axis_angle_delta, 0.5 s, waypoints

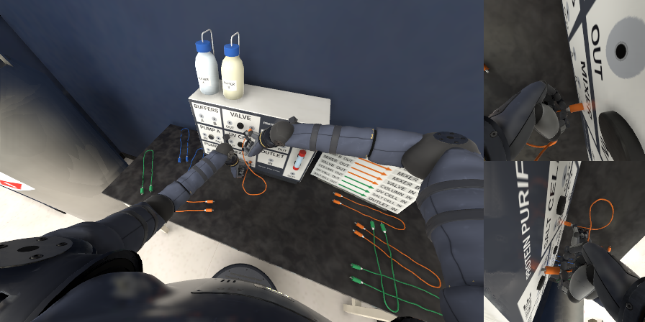R 607 100 300, 54 82 -19, -10 -16 -98, 0, tips 17 38 106, 24 51 108, 7 45 63, -10 43 56, -22 42 51. L 607 67 91, 33 -80 -50, 7 -51 86, 0, tips 16 -39 106, 19 -51 108, 7 -44 68, -10 -41 60, -22 -40 55. Base. Head 11 52. Camera 125 15 762, 61 12 -78, 19 -98 0

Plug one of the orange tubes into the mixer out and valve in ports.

right position: -0.4 -0.7 1.2; rotation: 0.03 -0.75 -0.66 0.2; thumb: 0.1 0.9 -0.5; index: -0.3 -0.7 -0.5; middle: 0.0 0.0 0.1; ring: 0.0 -0.1 0.0; little: 0.0 0.0 0.0
left position: -0.1 0.0 0.1; rotation: 0.42 -0.86 0.28 0.1; thumb: 0.2 -0.4 -0.2; index: 0.1 0.5 -0.3; middle: 0.0 0.0 0.0; ring: 0.0 0.0 0.0; little: 0.0 0.0 0.0
